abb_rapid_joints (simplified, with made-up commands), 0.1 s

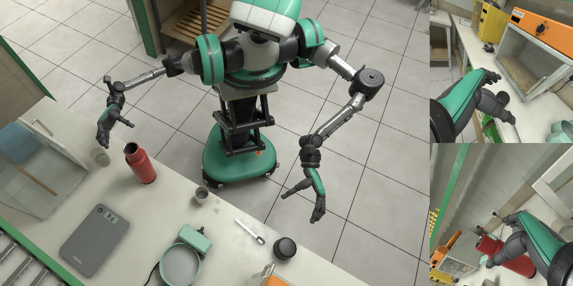R joints -41 18 80 117 121 -43 32, 260 -594 233, 89 45 0, 45 -89 -2, 96, tips 15 -11 124, 21 104 125, 3 104 125, -12 105 122, -28 103 103. L joints 99 28 -95 94 -151 51 -34, 662 -47 197, 46 -73 -51, -85 -53 0, 96, tips 15 10 124, 21 -103 125, 4 -103 126, -13 -104 121, -28 -103 103. Torso joints 245. Camera 816 -366 1022, -48 12 -87, 24 97 0
T_ROB_R: MoveAbsJ [-41.5,18.0,80.2,116.8,120.7,-42.7,32.4], v10, fine, tool0;
T_ROB_R: g_MoveTo 96.0;
T_ROB_R: Set_thumb [15.2,-10.7,123.5];
T_ROB_R: Set_index [21.0,103.6,124.9];
T_ROB_R: Set_middle [3.4,103.8,125.4];
T_ROB_R: Set_ring [-12.2,104.9,121.9];
T_ROB_R: Set_little [-27.8,102.8,103.1];
T_ROB_L: MoveAbsJ [98.8,27.8,-95.2,93.5,-151.2,51.0,-34.4], v10, fine, tool0;
T_ROB_L: g_MoveTo 96.0;
T_ROB_L: Set_thumb [14.9,9.6,123.8];
T_ROB_L: Set_index [20.9,-103.4,125.0];
T_ROB_L: Set_middle [3.9,-103.4,125.6];
T_ROB_L: Set_ring [-12.7,-104.1,121.5];
T_ROB_L: Set_little [-28.0,-102.5,103.2];
Set_torso [244.8];

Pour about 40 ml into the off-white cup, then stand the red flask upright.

Stop;
